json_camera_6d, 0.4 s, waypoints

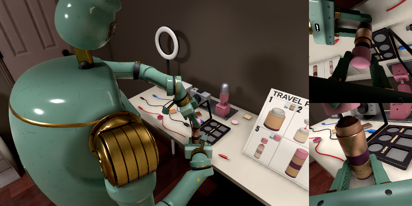R 193 174 930, 9 -32 94, 99 -3 -11, 37. L 184 82 872, 52 71 47, 2 -56 83, 37. Base. Camera 704, -9 -83 -56
{"right": {"position": [0.193, 0.174, 0.930], "rotation": [-0.064, -0.948, -0.311, 0.994, -0.033, -0.106], "gripper": 0.037}, "left": {"position": [0.184, 0.082, 0.872], "rotation": [-0.852, 0.425, 0.305, 0.018, -0.558, 0.829], "gripper": 0.037}, "base": [0.000, 0.000, 0.000]}

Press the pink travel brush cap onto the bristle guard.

{"right": {"position": [0.193, 0.175, 0.930], "rotation": [-0.063, -0.949, -0.308, 0.994, -0.032, -0.105], "gripper": 0.000}, "left": {"position": [0.188, 0.088, 0.877], "rotation": [-0.894, 0.359, 0.267, 0.026, -0.554, 0.832], "gripper": 0.027}, "base": [0.000, 0.000, 0.000]}
